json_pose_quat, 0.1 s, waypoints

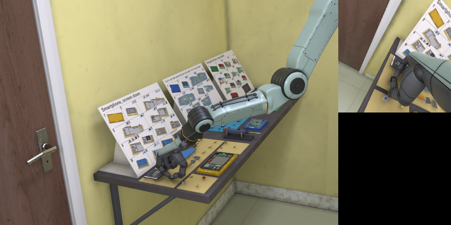R 567 423 16, 0 0 -100, 100 -7 0, 4, tips 23 39 128, 24 71 130, 8 52 80, -13 49 71. Base. Camera -142 1501 649, 52 -80 -29, -85 -52 -9
{"arm": {"position": [0.567, 0.423, 0.016], "rotation": [0.001, 0.730, 0.684, -0.002], "gripper": 0.004, "thumb": [0.023, 0.039, 0.128], "index": [0.024, 0.071, 0.130], "middle": [0.008, 0.052, 0.080], "ring": [-0.013, 0.049, 0.071]}, "base": [0.000, 0.000, 0.000]}

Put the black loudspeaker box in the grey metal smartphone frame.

{"arm": {"position": [0.543, 0.368, 0.027], "gripper": 0.000, "thumb": [0.023, 0.043, 0.126], "index": [0.025, 0.067, 0.129], "middle": [0.008, 0.053, 0.078], "ring": [-0.013, 0.050, 0.070]}}
